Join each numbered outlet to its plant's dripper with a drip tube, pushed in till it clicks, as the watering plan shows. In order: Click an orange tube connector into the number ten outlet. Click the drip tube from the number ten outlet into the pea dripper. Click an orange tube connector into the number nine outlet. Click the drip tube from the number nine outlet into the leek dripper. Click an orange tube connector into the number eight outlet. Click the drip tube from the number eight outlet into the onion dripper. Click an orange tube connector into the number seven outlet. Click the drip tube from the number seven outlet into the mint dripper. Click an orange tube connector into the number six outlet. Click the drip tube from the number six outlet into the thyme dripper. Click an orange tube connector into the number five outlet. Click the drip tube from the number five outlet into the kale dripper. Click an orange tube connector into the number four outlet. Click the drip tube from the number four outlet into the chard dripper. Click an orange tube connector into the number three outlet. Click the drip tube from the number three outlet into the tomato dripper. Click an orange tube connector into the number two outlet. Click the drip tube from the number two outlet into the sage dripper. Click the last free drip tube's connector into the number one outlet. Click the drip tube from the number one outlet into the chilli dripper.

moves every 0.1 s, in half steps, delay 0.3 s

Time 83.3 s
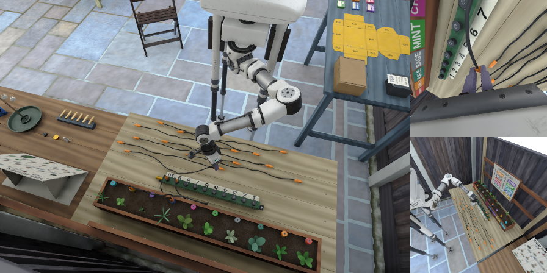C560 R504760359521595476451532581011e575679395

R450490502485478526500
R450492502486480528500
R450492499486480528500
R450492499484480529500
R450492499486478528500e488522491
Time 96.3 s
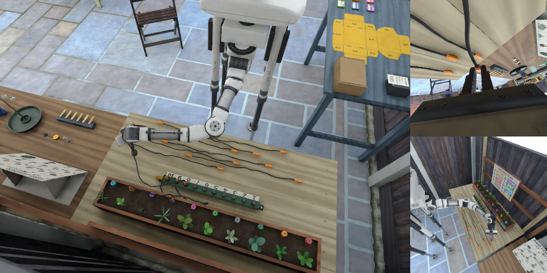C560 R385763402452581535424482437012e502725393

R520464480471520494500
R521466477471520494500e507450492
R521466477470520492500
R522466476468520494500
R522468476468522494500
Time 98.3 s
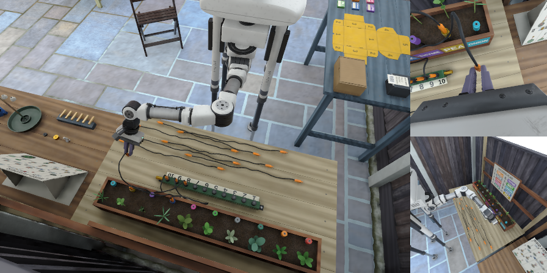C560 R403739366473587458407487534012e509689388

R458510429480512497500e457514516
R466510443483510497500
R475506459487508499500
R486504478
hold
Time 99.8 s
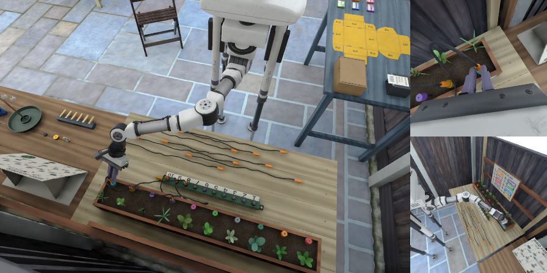C560 R388743339468576443413501550012e494695394

R500512500
R500510500
R501514502502500499500
R501518502503500498500
R501522502
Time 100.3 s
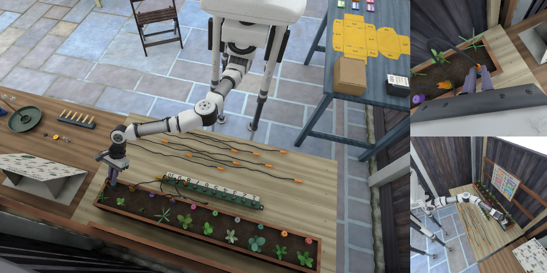C560 R388746339469576444413501550012e494696394

R503522500503500498500
R503526500505500496500
R503530500
R503534500506500495500
R503538500
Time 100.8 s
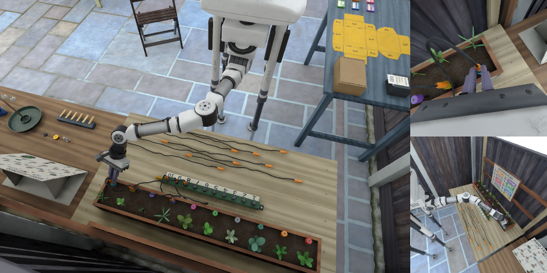C560 R388747339468576443413501550012e494697394

R503538500
R504540502508500494500
R504544502
R506550501
R506554501510498493500
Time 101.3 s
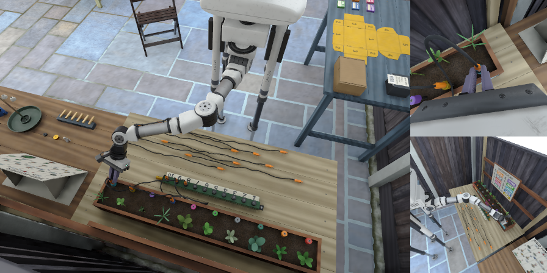C560 R388748339468576444414501550012e494698394

R498506497502500499500
hold
R498504497
hold
hold
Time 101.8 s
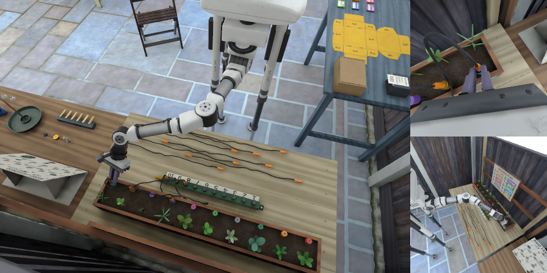C560 R388748339468576444414501550012e494699393

hold
R499500498
R499498498
R499496498
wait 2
R500500500500500500500
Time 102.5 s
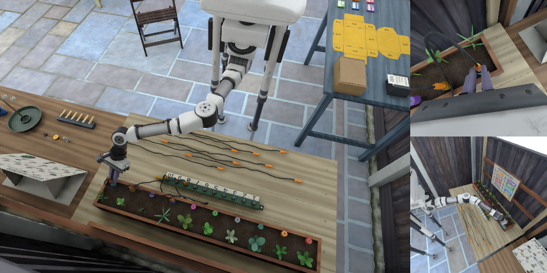C560 R388748338468577444414501550012e494699393

hold
hold
hold
R500500500500500500514
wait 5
R503498508
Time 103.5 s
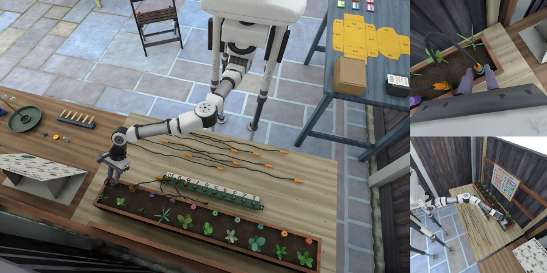C560 R388748338468577444414501550026e494699394

R513496525498500501500
R527492547500500500500
R541488566501504494500e547476480
R548486582503506490500e547468483
R553488590505508486500e544474485
R557490592507510482500e539474489
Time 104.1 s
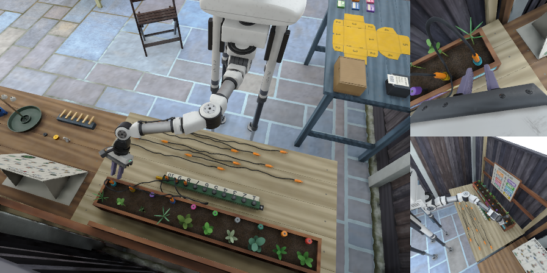C560 R392747346468577444414501551026e499698391

R563494590509512478500e538472492
R571496580511516477503e537472493
R580504558512518472500
R586510533512520469506
R587516513512520469500
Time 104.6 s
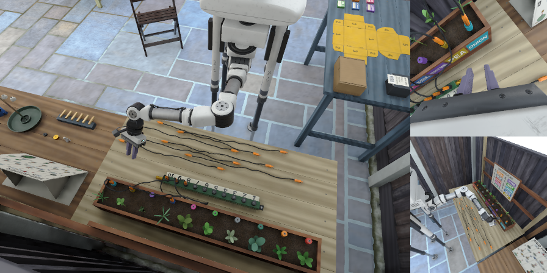C560 R407744370475584451420510559026e510690388

R587518501512520469509e545488494
R585520495512520469500
R584518493512518469500
R585518495512518469500
R586518492512520469504e539492499
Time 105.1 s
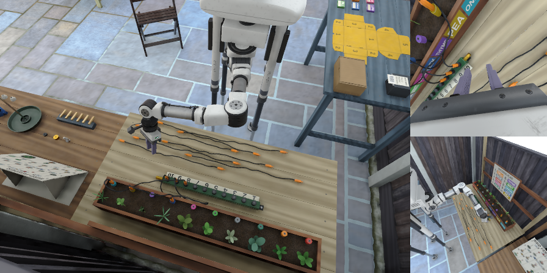C560 R430748376491593463437523574035e523686385

R586518492512520469500e537492500
R584516493512520469500e533492501
R584516493512520469500e531492502
R586516492512518469500e531494502
R586516492510518470500e530492503
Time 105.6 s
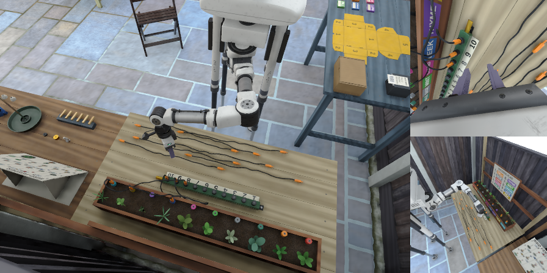C560 R454753374512596474460529587039e534685385

R584516493510520470503e530492503
R583514491512520469500e527496503
R585514490512520469500e525494504
R585514490510520470500e524492505
R585514490510518470500e524492505
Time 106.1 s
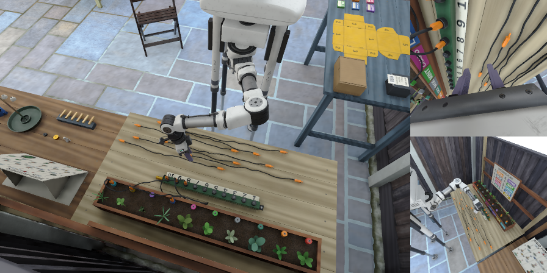C560 R477757372535591479485527595039e543683385

R583512491510518470500e521492505
R580514491510520470500e518494504
R573520491510520470500e511502502
R560530493512518472500e492502499
R539542496512518472500e465492496
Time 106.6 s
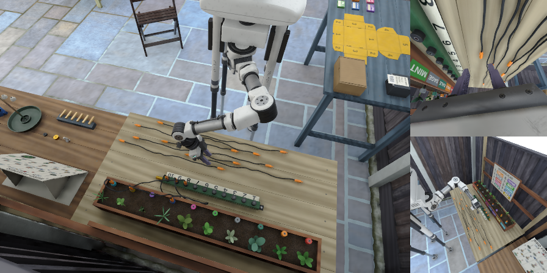C560 R500761369556581480510517598042e550681387

R522544496509516476500e452502493
R509540498507512482500e464520492
R503528498503508488500e475520493
R500514500
hold
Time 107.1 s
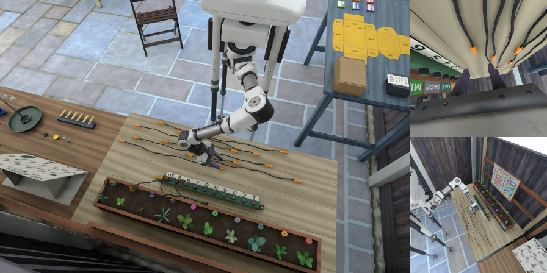C560 R511770368571567477528503596042e546681386

hold
hold
R499520496501498502480
R500538493503496500500
R498540494
R499532498
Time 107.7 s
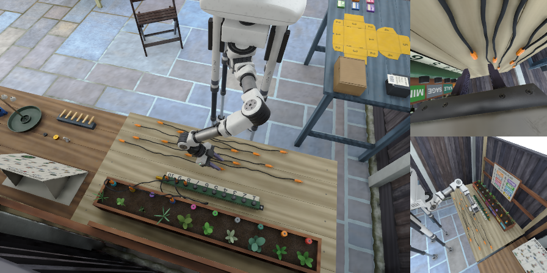C560 R512773368573564476531501595042e542683385

R500518500
hold
hold
R500500500500500500478
hold
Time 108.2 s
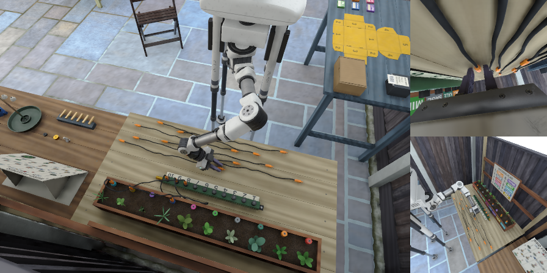C560 R512781367573565478529500596022e541690384

hold
hold
hold
hold
hold
hold
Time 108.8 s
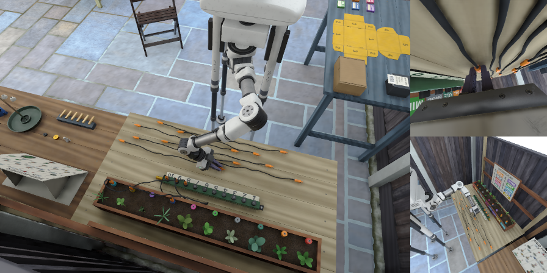C560 R511782367573565478529500596012e541690384

R500492500496494505500
R498486501492490513500
R498478501491486519500
R497474502489482523500e536472508
R496472501488480524500
R496472501488480524500
R497470500488480524500
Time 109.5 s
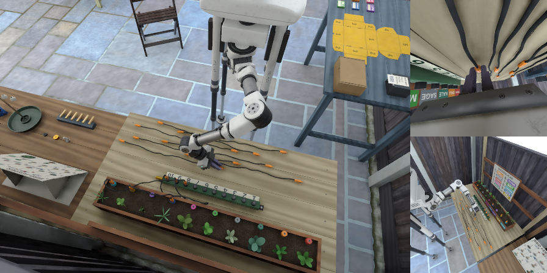C560 R511778367568571480520508598012e545688385

R497470500488480524500
R494472499488480524500
R492474499488482524500
R488478497486480525500
R482480493486480525500e529488513
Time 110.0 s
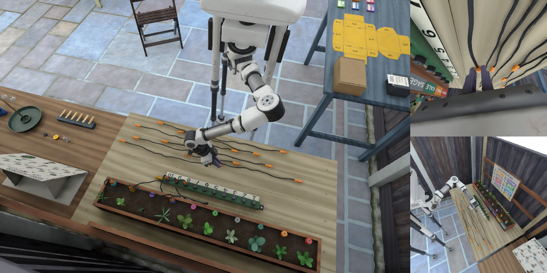C560 R510770367554583482498522598012e557681388

R477484492487480527500e525492511
R474484492487478527500
R476486491486478528500
R476486491486480528500
R473486490487480527500
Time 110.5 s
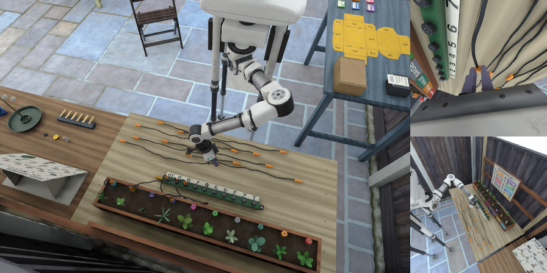C560 R505764366536591480474531592012e566678392

R475486489486478525500
R475486489485478526500
R472486488486480528500e519504509
R473486487487480527500
R473488487487478527500
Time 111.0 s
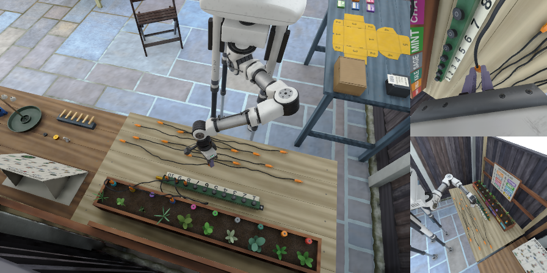C560 R499761363518594473448533579012e573679394

R472490488486478528500
R472490488485480526500
R474490485486480525500
R473494480487480527500
R475502473486480525500e506524498
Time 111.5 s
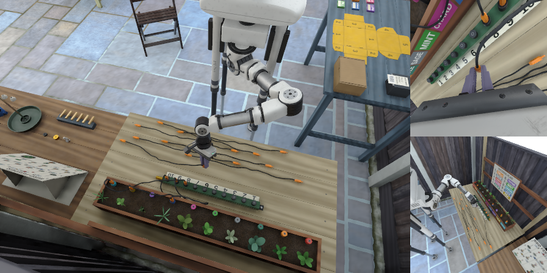C560 R491757359500592462426526562012e577682395

R478508469488482524500e503524498
R480512463488482524500
R482516459487482522500
R482520456488484521500
R482522456490484520500
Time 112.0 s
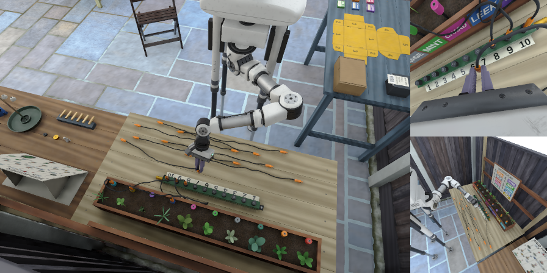C560 R484757353488586450412514545012e579688395

R487518462492488516500e495536494
R492512472494492512500e495520496
R495506486495496506500
hold
R500500500
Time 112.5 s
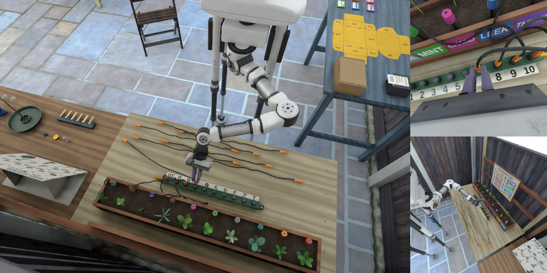C560 R480762341481578440405501532012e578700394

hold
hold
hold
R500504500
R500508500
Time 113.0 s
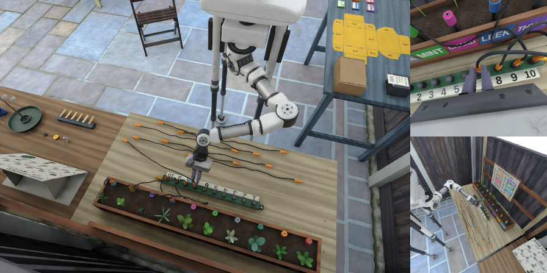C560 R480763340481576438405500530012e578701394

R500510500
R500510500498498501500
R501510502
R500510503500500500500
R500510500
R500512500
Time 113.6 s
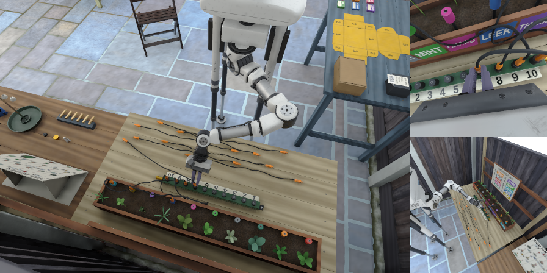C560 R480765340481576438405500530012e578703394

R500512500503500500500
R501514502
R501518502
R501522502503500498500
R501524502505500496500
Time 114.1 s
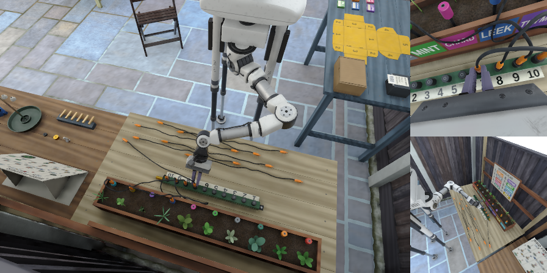C560 R480767340481576438405500530012e578705394

R501528502506500498500
R501532502
R502536503508500497500
R502540503509500496500e492502496
R502544503
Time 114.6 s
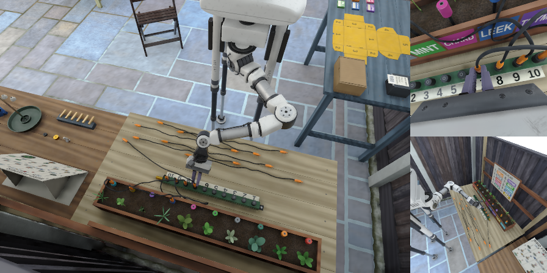C560 R480768340480575437405500530012e578706394

R498504497500500500500
hold
hold
hold
hold
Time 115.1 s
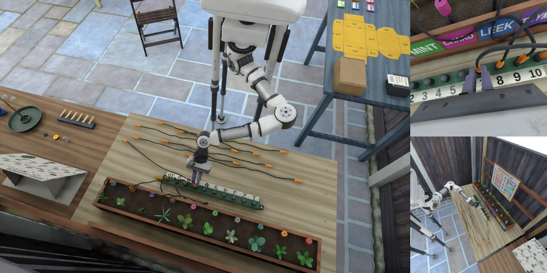C560 R480769340480575436405500530012e578706394

hold
R499494498
R499490498
hold
R499490498498500501500
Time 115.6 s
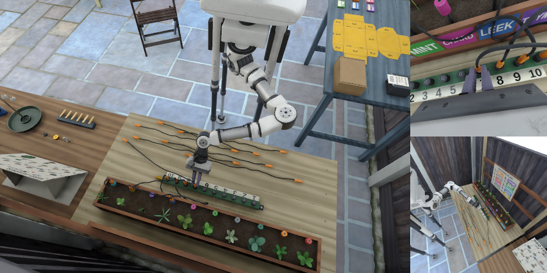C560 R480769340481575437405500530012e578706394

hold
hold
R500498500500500500500
hold
hold
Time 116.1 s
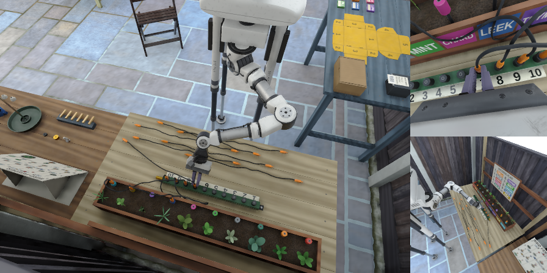C560 R480769340481576438405500530012e578706394

hold
R500500500500500500500
hold
hold
hold
R500500500500500500514
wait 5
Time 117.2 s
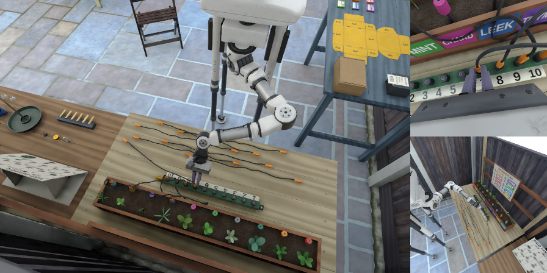C560 R480769340481576438405500530012e578706394

R502500506498500501500
R508496524497500502500
R515490548
R523482572508496501500e529488516
R523478585520490503500e525482514
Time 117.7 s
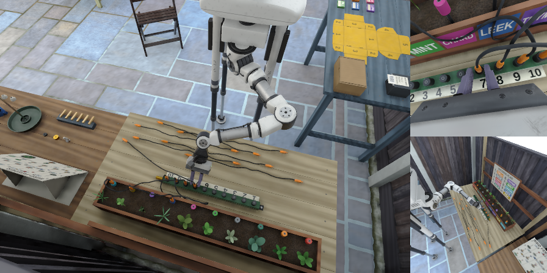C560 R480769341481576438405500530026e578706394

R507482577528486502500e503484500
R487486559533484501503e475492486
R466490545536484498500e453492473
R457494536536484496504
R454496532536484496500
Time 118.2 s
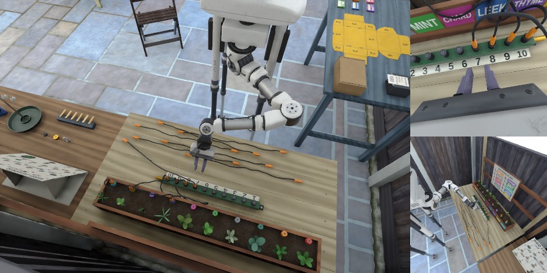C560 R484765359483582446403495524026e583704397

R451494528536486496500
R451496528536486496500
R451494528535484497504
R451494531535484497500e438510483
R451494531535484497500e438510486
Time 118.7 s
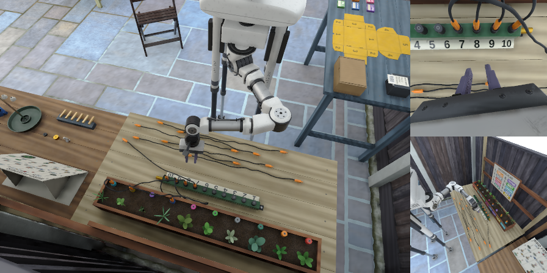C560 R473763369491596474401492507030e568704389

R450494529535484497500e439508488
R450494529535484497503
R445490530533484498500
R442490533533484498500
R438492533534482500500
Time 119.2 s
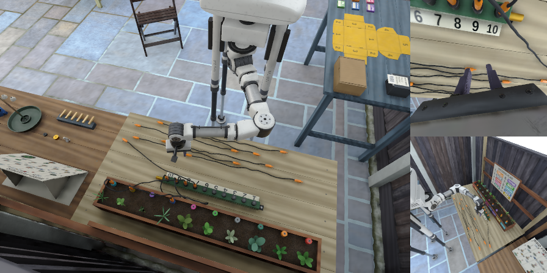C560 R460761377496600506401496490034e551707385

R432494535533480501503
R423496537532478504500e441520504
R417496539531476505500
R406498541528474507500
R399500545522474509500
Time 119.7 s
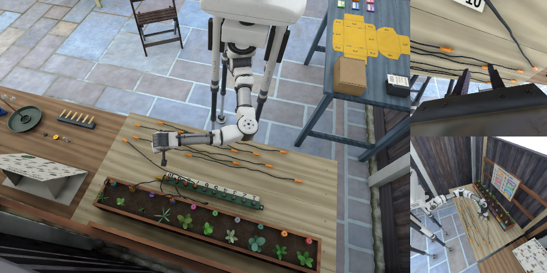C560 R443758386493593537404503473040e535713384

R396504544517472513500e448526513
R392506542512470513503e453520514
R391510540506470515500e453518514
R391512538502470516500e455518516
R391514538501470514500e454516519
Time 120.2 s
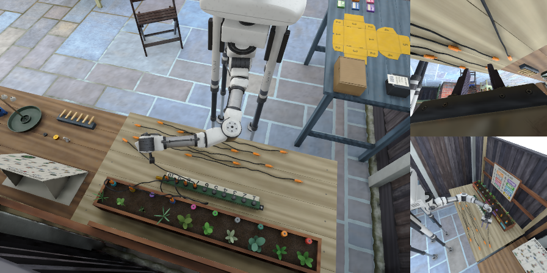C560 R417758397476581554412506452040e518720387

R397520536503470515503e458522521
R415536530507470517500
R437550522511472515500
R464550509511480512500
R487542502507488510500
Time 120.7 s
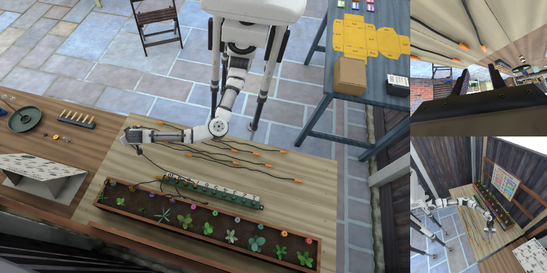C560 R388762408452574548428498430043e505725392

R499522498505492506500
R500506500
R502500499500500500500
hold
R500504500500500500483
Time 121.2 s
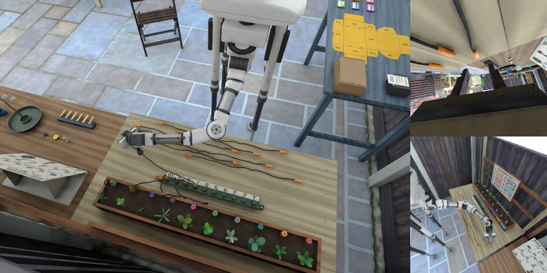C560 R379773411438564544441499419043e505736396

R500516500
R498528501502502499479
R498532501
R500530500e496506505
R500526500
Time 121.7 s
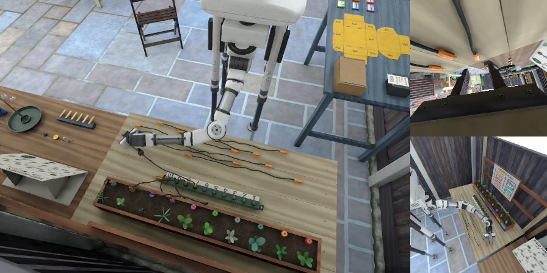C560 R379775410438564545441499419043e505737397

R500520500
hold
hold
R500500500500500500478
R500500500
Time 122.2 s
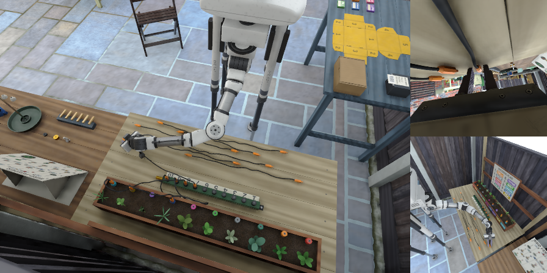C560 R379782411438564546440500420022e504739398

hold
hold
hold
hold
R502476499494504499500
R503452498489506495500
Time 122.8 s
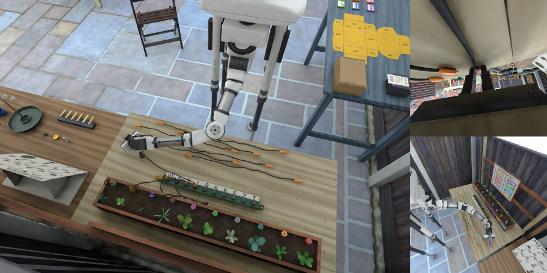C560 R379782411438564546440500420012e504739399

R516430491482510493500
R534422485477514492500e514434468
R558430470474516492500e533434464
R579446462474518492500e550444466
R591458455473518490500e562450469
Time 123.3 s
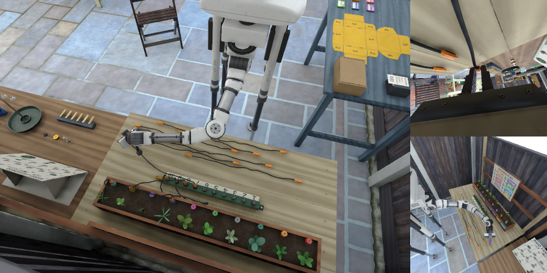C560 R381771409443571542436494424012e504733396

R595464453473518490500e563454474
R595466453473518490500e563456478
R596466452473518490500e569454482
R596466452473518490500e567454486
R596466452473518490500e570458491
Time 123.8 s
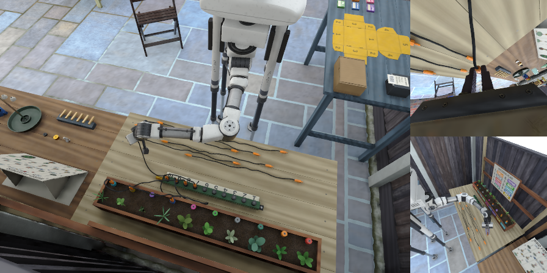C560 R404757398455584530424482438012e518718387

R595468450473518490500e568458495
R597470449473516490500e576458499
R597472449473516490500e574460503
R597474449473518490500e578466508
R597476449471518491500e577466513
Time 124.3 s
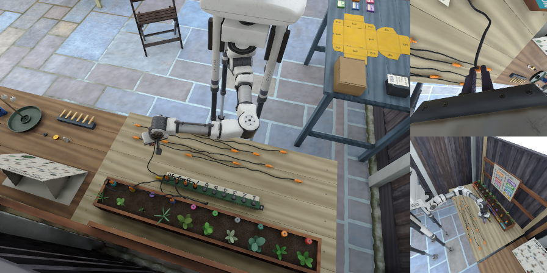C560 R430748385467593513413475457012e537706383

R598480448471516491500e579470516
R599482449473516490500e578472522
R598482448473518490500e579472526
R598488448473518490500e580486531
R598486448471516491500e582484537
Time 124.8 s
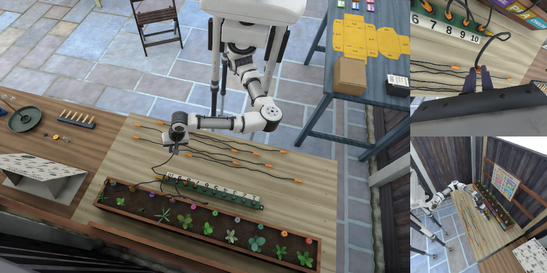C560 R456741372475597492406474478012e558697386

R598490448471516491500e577486540
R598490448473516490500e578494545
R598492448473516490500e577494550
R595494447471516491500e575498554
R590494444471516491500e566504553
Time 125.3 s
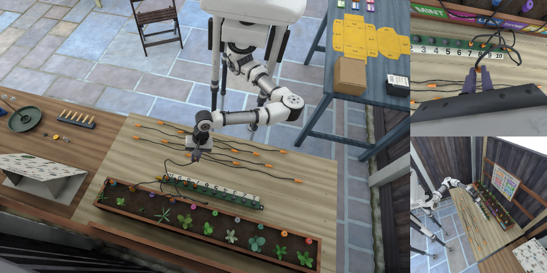C560 R484738358480594471402480500012e580692395

R583494437474516492500e555506549
R562500425477514492500
R535504415480512493500
R505508412484508495500
R486510413488506497500e466510468
